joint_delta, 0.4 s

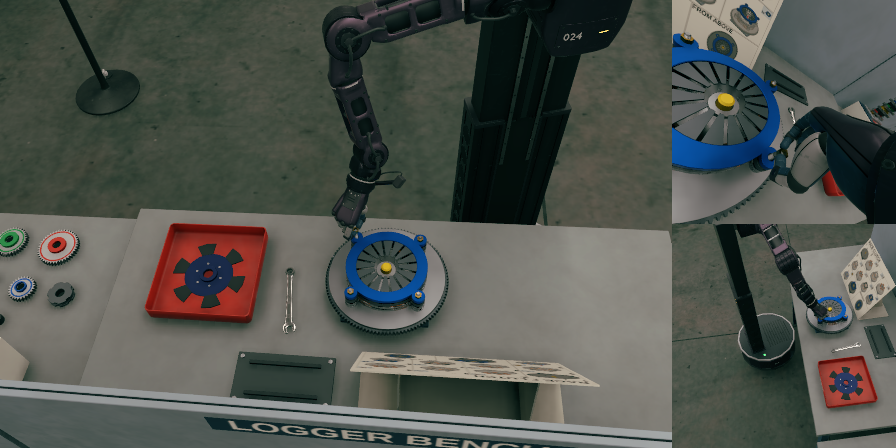R joints -21 87 -49 98 -15 -36 141, 242 -507 967, 0 0 -100, 73 -68 0, 4, tips 14 25 90, 15 47 92, 6 37 53, -9 36 47, -18 35 43. Torso joints 925. Base. Camera 1072 -592 2170, -58 3 -81, 16 98 -7

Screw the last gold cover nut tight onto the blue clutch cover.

R503489501493500500492496t499502499i502492495m500500500r500500500l501499501 B500500500
